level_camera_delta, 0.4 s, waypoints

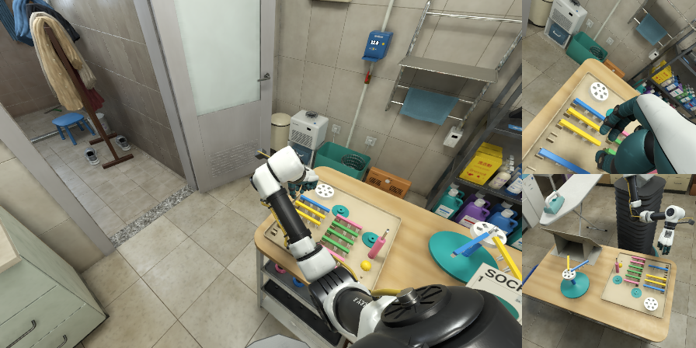R 121 556 525, 1 100 -1, 63 0 78, 20, tips 15 30 124, 24 65 126, 6 64 125, -10 40 66, -22 39 60. Base. Head -30 42. Camera 790, 0 67 74, 100 0 0

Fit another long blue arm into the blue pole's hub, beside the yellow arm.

R503501500500500500501t500500500i500501500m500500500r500500499l500500500 B503505514
